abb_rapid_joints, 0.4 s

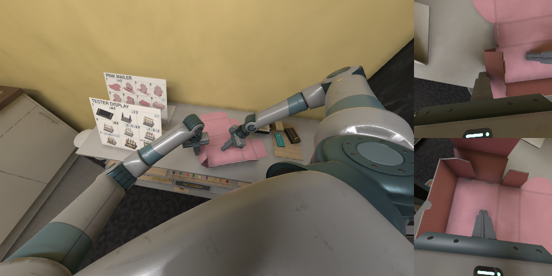R joints 69 63 -123 108 74 -20 -28, 438 -302 889, 13 45 -88, 96 -26 1, 0. L joints 45 -2 -76 89 44 -102 66, 456 -131 946, 0 1 -100, -26 -96 -1, 0. Torso joints 940. Base. Head -26 57. Camera 114 -30 1655, 48 -24 -84, -44 -90 0
T_ROB_R: MoveAbsJ [68.9,62.9,-123.1,107.8,74.1,-19.8,-28.1], vmax, fine, tool0;
T_ROB_R: g_MoveTo 0.1;
T_ROB_L: MoveAbsJ [45.4,-2.0,-75.9,89.5,43.8,-101.6,65.6], vmax, fine, tool0;
T_ROB_L: g_MoveTo 0.0;
Set_torso [940.3];
Set_base [0.0,0.0,0.0];
Set_head [-25.8,57.3];

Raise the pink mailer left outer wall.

T_ROB_R: MoveAbsJ [68.0,62.0,-123.2,106.7,74.0,-19.4,-28.0], vmax, fine, tool0;
T_ROB_R: g_MoveTo 5.0;
T_ROB_L: MoveAbsJ [43.8,-3.6,-74.4,88.3,44.0,-97.5,64.9], vmax, fine, tool0;
T_ROB_L: g_MoveTo 0.3;
Set_torso [939.0];
Set_base [0.0,-0.1,0.0];
